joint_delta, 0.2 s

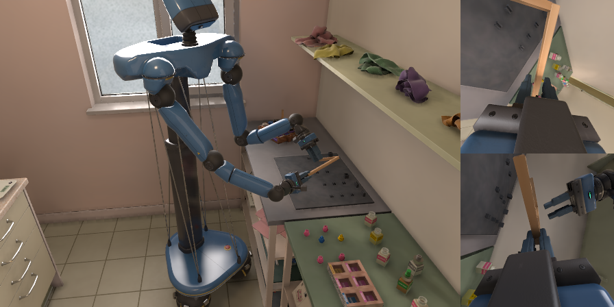R joints -25 32 43 98 -61 133, 571 229 1038, 9 100 0, -50 4 86, 13. L joints 26 4 120 21 -83 64, 548 354 1069, 71 -6 -71, 70 -6 71, 25. Torso joints 780. Base. Camera 1265 -988 1947, -61 61 -50, 71 70 -2

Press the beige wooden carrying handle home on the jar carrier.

R500500499502499499487 L502503498502498499513 B500500500
